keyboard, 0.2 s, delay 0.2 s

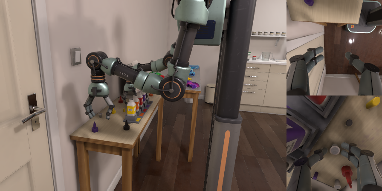R -88 488 1455, 0 100 0, -90 0 -44, 34, tips 0 -26 145, 12 26 147, -12 25 147. L -181 340 835, 0 100 0, 97 0 -25, 56, tips 0 37 145, 12 -36 147, -12 -36 147. Base. Camera 513, 1 28 96, 100 -2 0

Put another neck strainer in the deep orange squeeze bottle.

R> f1 x9 thumb 0 5 0 index 0 -5 0 middle 0 -7 0
